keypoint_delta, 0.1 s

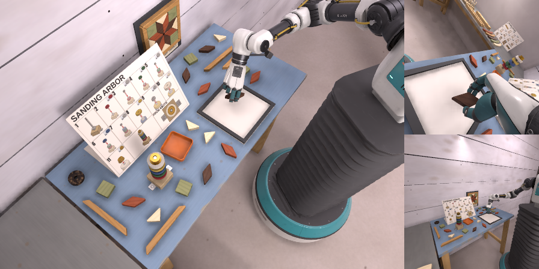R 159 977 724, -7 100 1, -20 0 -98, 31, tips 15 24 125, 24 70 125, 7 70 125, -10 41 60, -21 40 54. Base. Camera 1051, 2 88 48, 100 -3 0

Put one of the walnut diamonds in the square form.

R495500497500501486501501516t500506499i500498499m500497499r500500500l501500501 B500500500
